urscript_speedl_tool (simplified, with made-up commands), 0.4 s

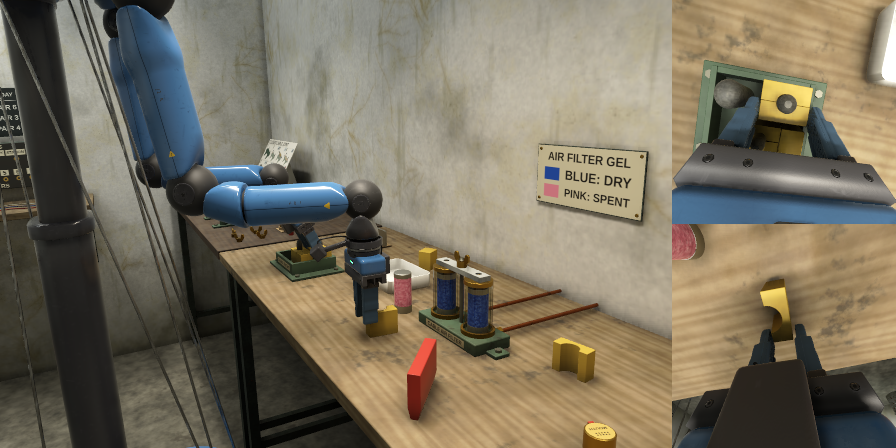R 40 404 947, 0 100 0, 32 0 -95, 29. L -78 388 1374, 40 90 18, 42 0 -91, 63. Base. Camera 451, -1 23 97, 100 5 0

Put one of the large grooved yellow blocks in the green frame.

right: speedl(in_tool([0.000, 0.000, -0.001, 0.00, 0.00, 0.00]), a=5)
right: rq_move(255)
left: speedl(in_tool([0.000, 0.000, 0.001, 0.00, 0.00, 0.00]), a=5)
left: rq_move(55)
set_base([0.000, 0.000, 0.000])
